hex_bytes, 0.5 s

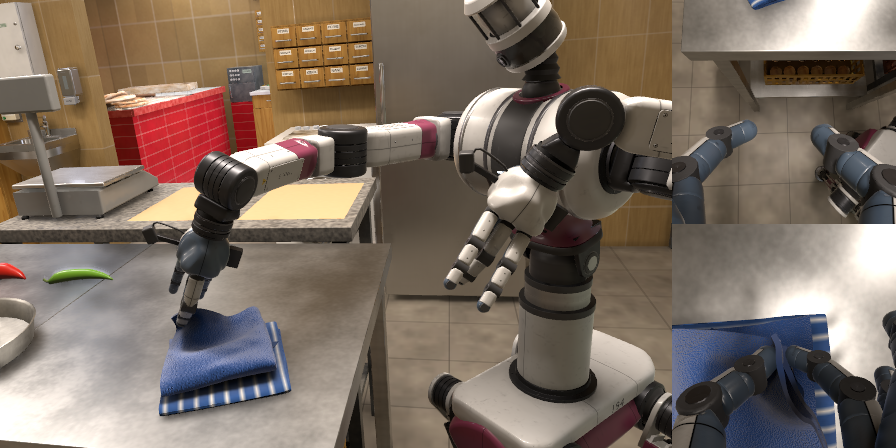R -278 397 778, -42 91 -1, -18 -7 98, 2, tips 0 -12 145, 23 78 145, 0 7 147, -23 79 145. L 153 297 661, -55 82 17, 28 0 96, 40, tips 0 30 145, 23 -102 129, 0 -28 146, -23 -102 129. Camera 446, -3 32 95, 100 8 0

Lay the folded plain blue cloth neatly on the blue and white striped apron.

8138238417BB8917E9FFF8008008008008008008008008008008008007FF7FF7FF800800800AD7800800800800800800800800800800800800
